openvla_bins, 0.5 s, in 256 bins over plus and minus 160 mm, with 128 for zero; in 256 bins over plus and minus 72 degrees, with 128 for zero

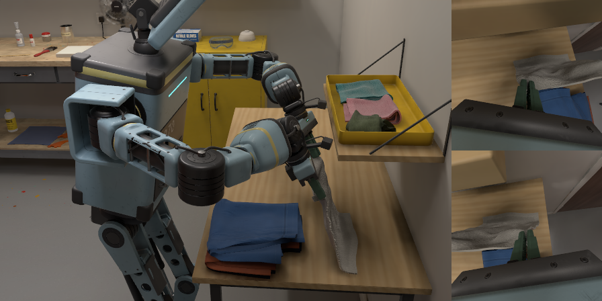R 251 113 1282, 52 77 37, -1 44 -90, 5. L 278 8 1493, 45 88 16, -51 40 -76, 4. Base. Camera 1717, -4 -89 -45

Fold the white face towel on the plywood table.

109 67 120 128 126 128 16 116 67 121 128 130 130 2 128 128 128
